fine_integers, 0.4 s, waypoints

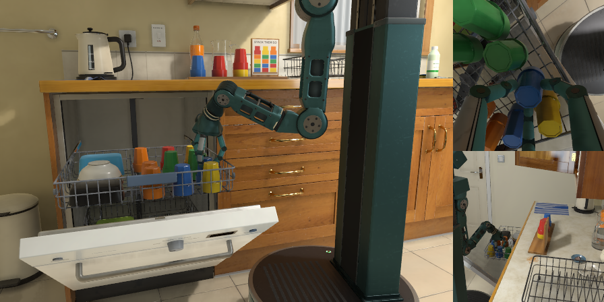R 393 -122 644, 9 -11 -99, -61 78 -14, 46, tips 0 -31 153, 28 16 153, -27 16 153. Base. Camera 440 983 890, -10 -98 -19, -99 11 -1
39328,-12228,64386,-9999,29189,-1998,4620,0,-3058,15279,2796,1614,15261,-2714,1567,15290,0,0,0

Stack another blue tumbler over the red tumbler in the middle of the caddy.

39305,-12227,66077,-10002,29193,-1997,2909,0,-1858,14779,1396,814,14661,-1241,725,14725,2,0,-5
